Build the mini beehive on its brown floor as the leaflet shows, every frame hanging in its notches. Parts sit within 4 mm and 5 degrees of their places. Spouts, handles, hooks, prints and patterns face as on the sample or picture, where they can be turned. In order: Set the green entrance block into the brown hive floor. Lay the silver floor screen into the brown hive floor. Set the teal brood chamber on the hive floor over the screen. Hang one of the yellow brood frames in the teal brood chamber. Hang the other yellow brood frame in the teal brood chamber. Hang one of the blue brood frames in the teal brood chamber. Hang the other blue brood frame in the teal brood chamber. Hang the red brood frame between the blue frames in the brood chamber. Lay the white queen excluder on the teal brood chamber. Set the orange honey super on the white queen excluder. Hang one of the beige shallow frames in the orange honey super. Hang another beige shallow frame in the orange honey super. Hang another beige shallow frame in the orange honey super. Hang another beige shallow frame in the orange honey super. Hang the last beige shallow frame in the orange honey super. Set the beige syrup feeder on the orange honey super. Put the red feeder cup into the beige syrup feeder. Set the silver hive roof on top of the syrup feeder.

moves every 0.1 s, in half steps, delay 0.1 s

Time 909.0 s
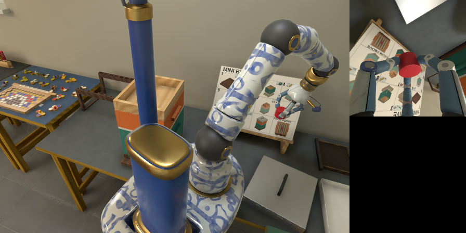C539 R618647445474595519404473502043t500473645i527514646m473514646e570551399

R393476529499484502500
R394470533499484502500
R398466535499484502500
R399462536499484502500
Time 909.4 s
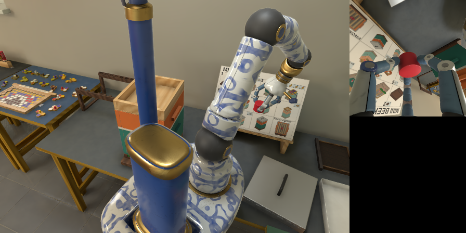C539 R594642451472595515404473491043t500473645i527514646m473514646e557544396

R401460537500484503500
R402458539500484503500
R402456536500484503500
R402454536499484502500
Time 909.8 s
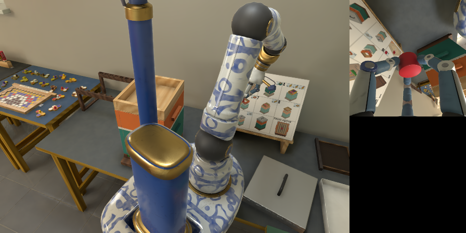C539 R573634459470595511406473480043t500473645i527514646m473514646e548541393

R400454532499484502500
R400458529502484501500
R398460525502484501500
R396462521499486502500
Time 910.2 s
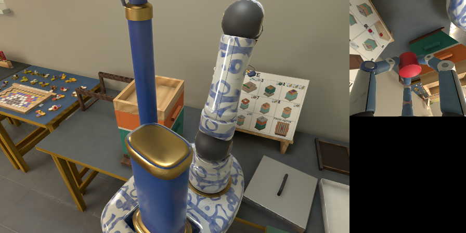C539 R549624467469595507409473468043t500473645i527514646m473514646e540539391

R395466513499486502500
R392470506500484503500
R388476498500484503500t500504499i489496496m510497497
R389480493502484501500
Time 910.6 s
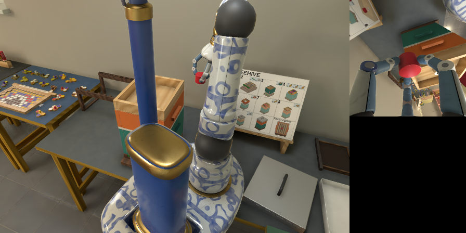C539 R526617469468595503414472458043t500473645i527514646m473514646e536538389

R390484489500484500500
R389490483499486502500
R389498481499486502500
R391504477500484503500
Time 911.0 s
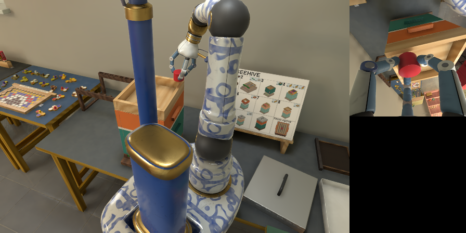C539 R502614467469595499419473449043t500473646i527514646m473514646e532538389

R397514474502486501500
R407524474500492500500
R435530480499496502500
R466532489
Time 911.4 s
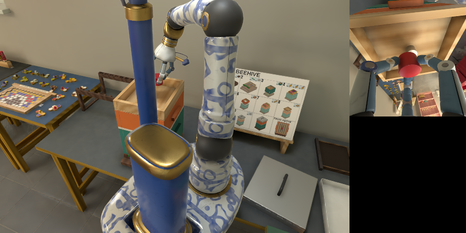C539 R483617462469595497423473442043t500473646i527514646m473514646e530538390

R488520496
R496506499502500501500
R500500500
hold
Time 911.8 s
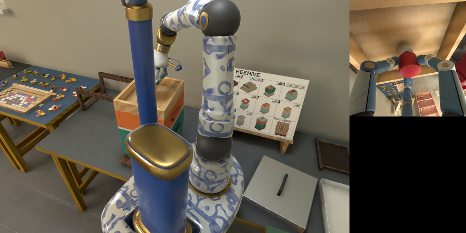C539 R478622461469595496424472441043t500473646i527514646m473514646e529539392

hold
hold
R501508498502500501500i489497496
R501516496
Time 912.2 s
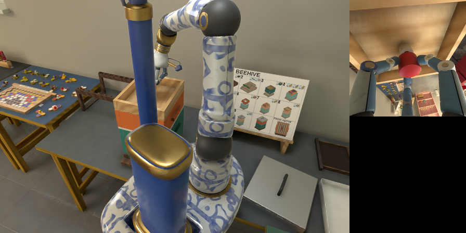C539 R479622461468595497424472441043t500473646i527514646m473514646e529539392

R501522496
R501526498
R500530500
R500532500i489497497
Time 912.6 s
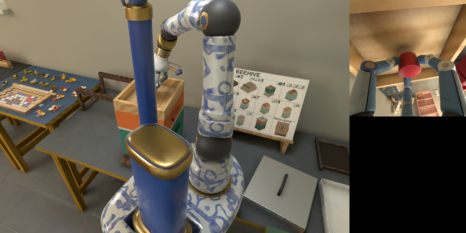C539 R479626460468595497424472441043t500473646i527514646m473514646e529539392

R500530500
R500526500t500504499i491498498m508498498
R501516498t500501499i497499499m503499499
R500508500t500499500i501500500m499500500
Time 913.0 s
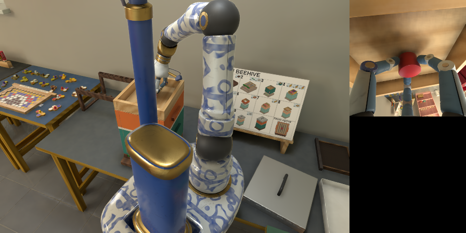C539 R479633460468595497424472441043t500473646i527514646m473514646e529540395

Rt500498500i501500500m499500500
Rt500498500i501501500m499501500
Rt500497500i502501500m498501500
Rt500494500i504503500m496503500
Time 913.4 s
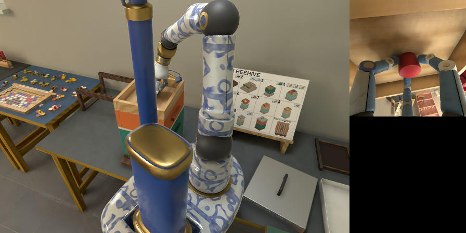C539 R479634460468595497424472441047t500470646i529515646m471515646e529540395

Rt500494501i504503500
Rt500495501i502503500
R501492498t500497501m499502500
R501476498
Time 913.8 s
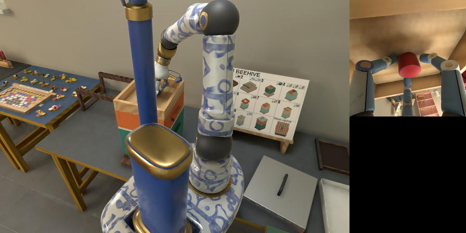C539 R479634460468595497424472441057t500464646i533518646m468518646e529540395

R502460501
R503446502t500499500
R516442505500502500500t500505500i497498500m504498500
R543444513500506500500t500510500i492496500m508495500
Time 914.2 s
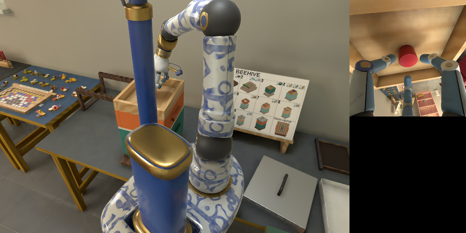C539 R479624460468595497424473441058t500463647i532518646m468519646e529539392

R570454523500510497500t500512500i490495500m510494500
R589472528501516496500t500505500i490495500m509495500
R602492528499520494500t500505500i497498500m504498500
R607506521499522494500i497498500m503498500
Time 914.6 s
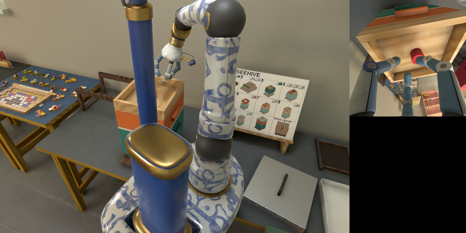C539 R495616465470595501418474449036t500474647i523513646m477513647e531538388

R608514520499522494500t500504499i498498499m503498499
R607522511498522493500t500501500i500500501m501500500
R605530505499522492500t500502500i499499500m502499500
R605536497499522492500t500504498i495497498m505497498
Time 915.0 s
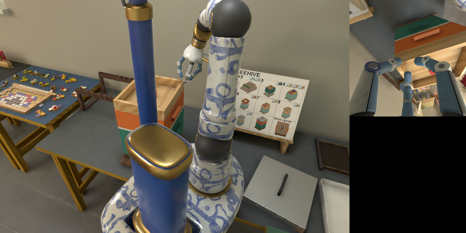C539 R518620468474596504410477463031t500477646i522512646m480512646e534538388

R600542488498522493500t500499500i499499500m500500501
R596548480499522494500m499500501
R591552469498522493500
R586554460498522493500
